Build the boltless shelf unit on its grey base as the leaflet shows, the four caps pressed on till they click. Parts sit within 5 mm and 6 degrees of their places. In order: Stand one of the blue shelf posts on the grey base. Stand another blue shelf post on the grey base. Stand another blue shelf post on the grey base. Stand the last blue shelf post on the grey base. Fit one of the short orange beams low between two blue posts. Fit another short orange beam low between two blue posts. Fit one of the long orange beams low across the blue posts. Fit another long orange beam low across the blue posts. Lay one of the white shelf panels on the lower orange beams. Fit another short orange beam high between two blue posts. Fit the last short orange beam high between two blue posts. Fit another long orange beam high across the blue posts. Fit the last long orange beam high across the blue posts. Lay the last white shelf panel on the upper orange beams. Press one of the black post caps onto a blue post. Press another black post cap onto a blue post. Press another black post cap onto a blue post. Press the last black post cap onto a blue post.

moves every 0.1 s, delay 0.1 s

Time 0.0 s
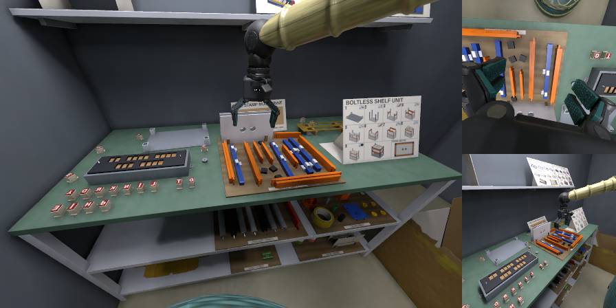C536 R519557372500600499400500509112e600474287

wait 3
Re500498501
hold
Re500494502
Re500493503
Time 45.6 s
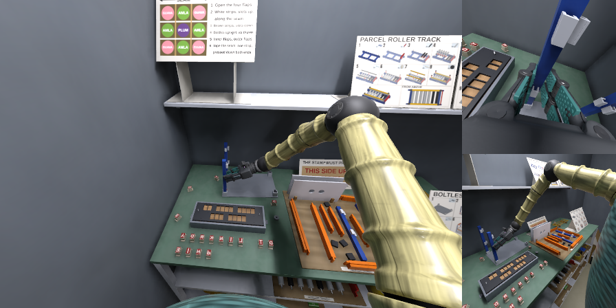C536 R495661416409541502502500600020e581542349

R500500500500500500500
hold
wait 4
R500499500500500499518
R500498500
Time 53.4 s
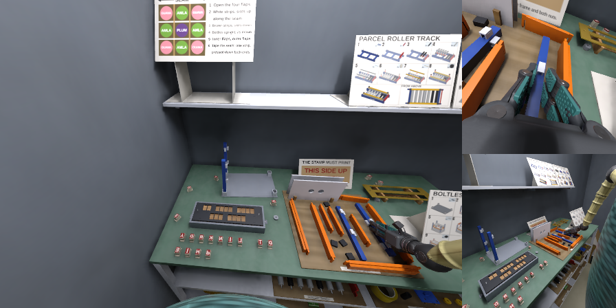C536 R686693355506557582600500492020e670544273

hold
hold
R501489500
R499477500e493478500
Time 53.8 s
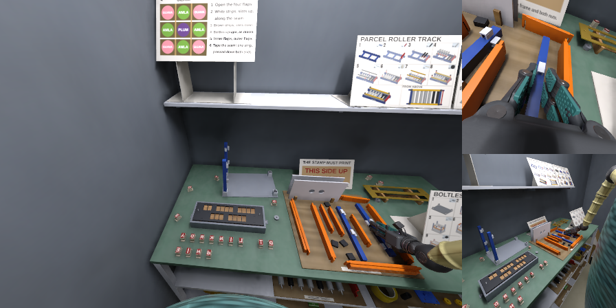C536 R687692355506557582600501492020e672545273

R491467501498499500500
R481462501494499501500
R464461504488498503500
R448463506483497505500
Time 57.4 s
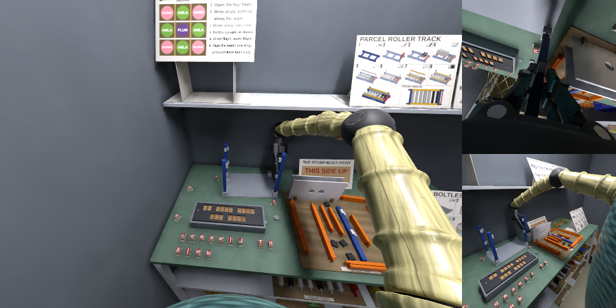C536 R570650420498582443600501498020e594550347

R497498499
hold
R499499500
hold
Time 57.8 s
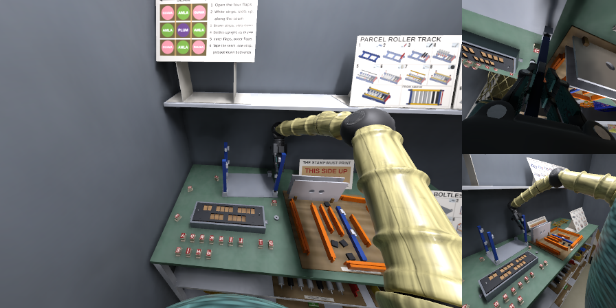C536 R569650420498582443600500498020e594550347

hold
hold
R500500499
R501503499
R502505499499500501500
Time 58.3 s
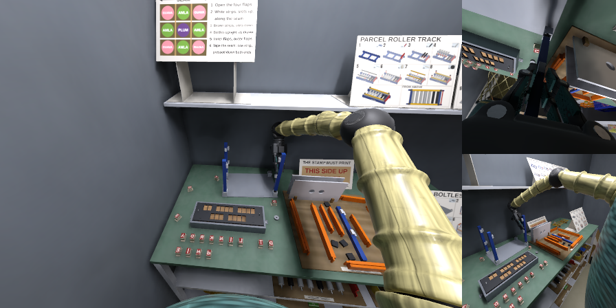C536 R569650420498582443600500498020e594550347

R501505500
R500505500
R499505500
R500505499
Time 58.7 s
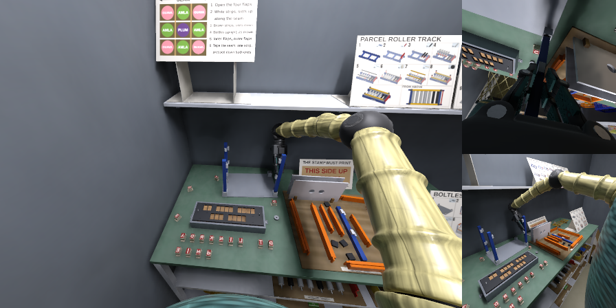C536 R570653420498581442600501498020e594552348

R500505500
R500505500
R499505500
R499504500
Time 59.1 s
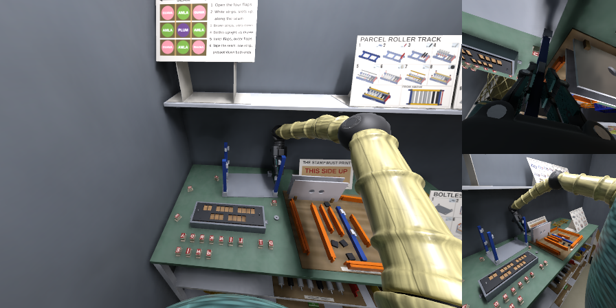C536 R570655420498581442600501498020e594554348

R499504500
R500505499
R500505499
R500505500
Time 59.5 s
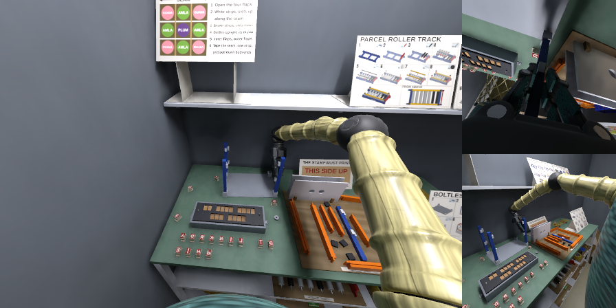C536 R570657420498582442600501498020e594555349

R500505500
R499505499
R499505499
R499505500
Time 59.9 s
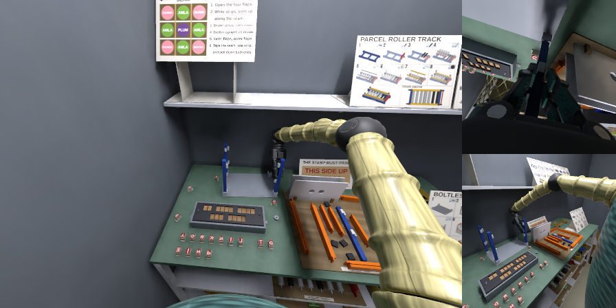C536 R570660420498581442600501498020e594557349

R500505500
R500503500
hold
hold
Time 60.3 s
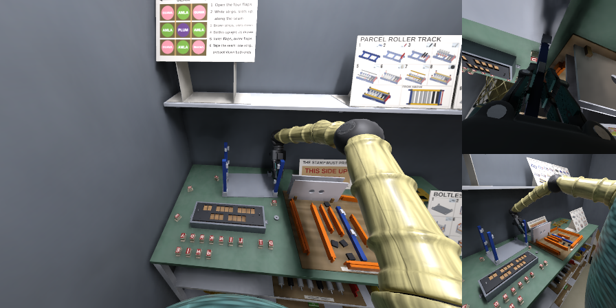C536 R570662420498581442600501498020e594559349

R500500499501500500518
R500499500
R500498500500500500500
hold
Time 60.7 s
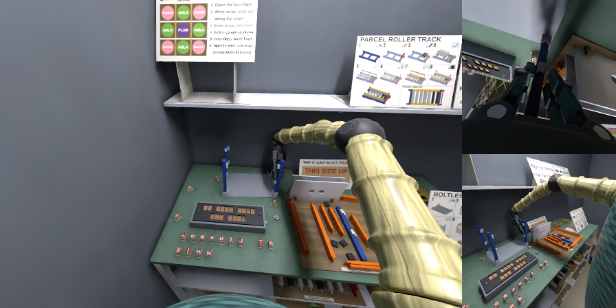C536 R570662420498582442600501498037e594558349

hold
hold
hold
hold
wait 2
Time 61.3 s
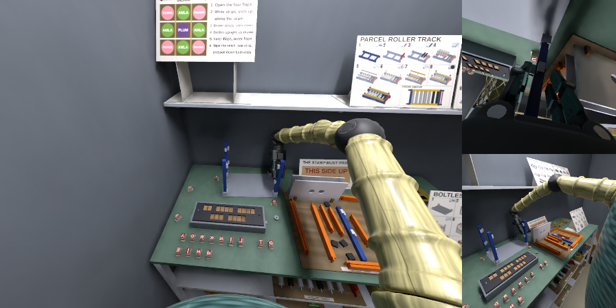C536 R570662420498582442600501498038e594558349

R500500500
R501500500
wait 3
R499491505
R501482512
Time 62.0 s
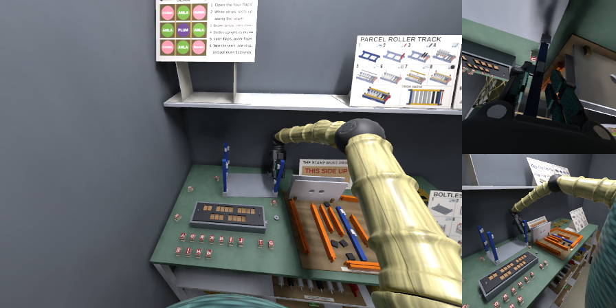C536 R570662420498582442600501498038e594558349

R506475519
R514474519499502499493
R531482509497504498500
R547491495495506498500
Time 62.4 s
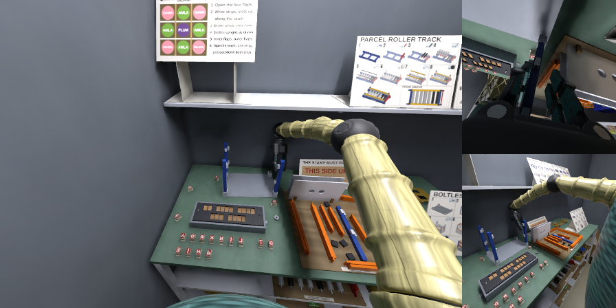C536 R573652427497581442600501497032e591559350

R555494479494507499500e531495489
R554490467494506500500
R550489460495505501500
R547491458496504501500
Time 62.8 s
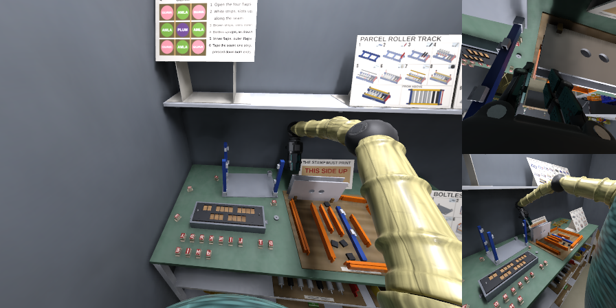C536 R595649419493577436599499488031e603557345

R548495456497503500500
R548500455498503500500
R547505455499502501500e541484468
R545508455499501501500
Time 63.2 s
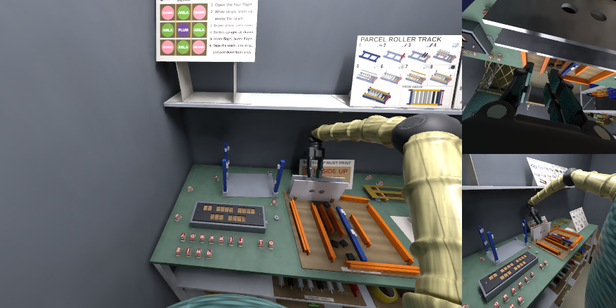C536 R615647401489574434598499482031e624548333

R543511454500500500500
R542515453501500500500
R540520453502499500500
R538524455503498500500
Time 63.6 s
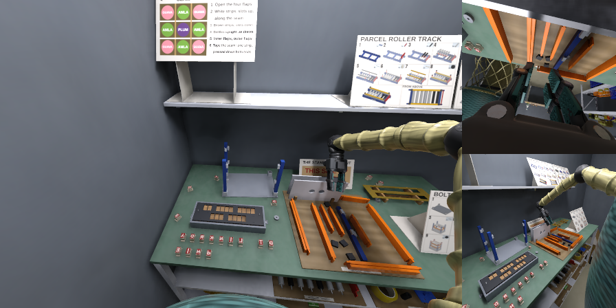C536 R635652381488574434598500481031e640543318

R535529457504497500500
R530533461504497499500
R521539471503497499500
R512541484e505517501
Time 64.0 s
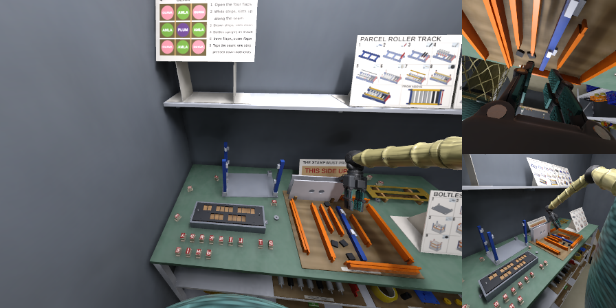C536 R650664363490578438599501485031e654545304

R505539492
R501531498
R500517500
R499507499
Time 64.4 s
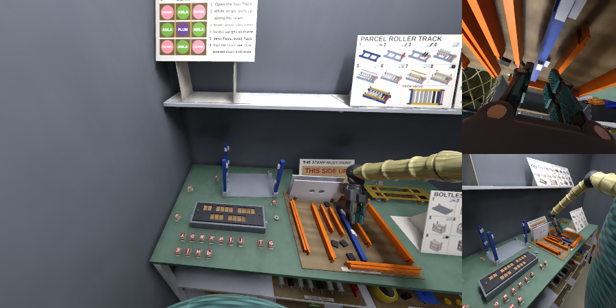C536 R653682358491578438599501486031e654554306

hold
hold
hold
hold
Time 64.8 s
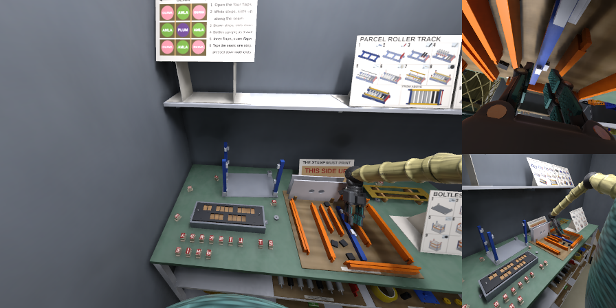C536 R653682358491578439599500486031e654554307

hold
R499506500501500500500
R498512500
R498516499
R499517500
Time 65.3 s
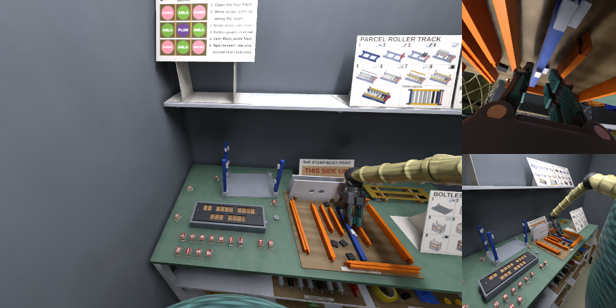C536 R653685358491579439599501486031e655555308

R500516500
R499513500
R499507500
hold
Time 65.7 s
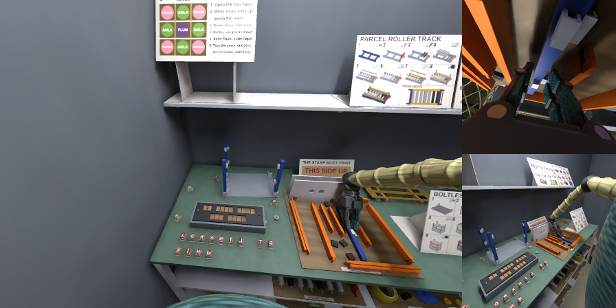C536 R653692358491579439599501486031e653560310

R499499500
R499499500500500500477
hold
R499500500
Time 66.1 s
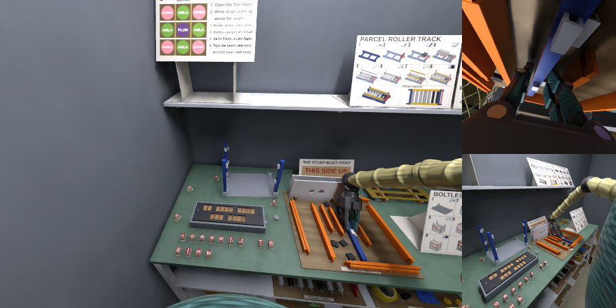C536 R653693358491579439599501486030e654560310

hold
hold
hold
R499489499
R498476499501499500500
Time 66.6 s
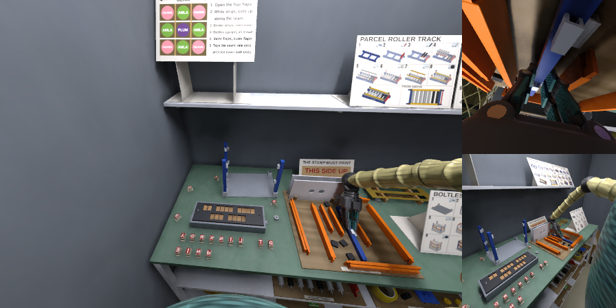C536 R653693358491579439599501486020e653561310

R494464501504497500500
R487458501507494499500
R476458504514489497500e509460471
R467460507520485495500e509457466
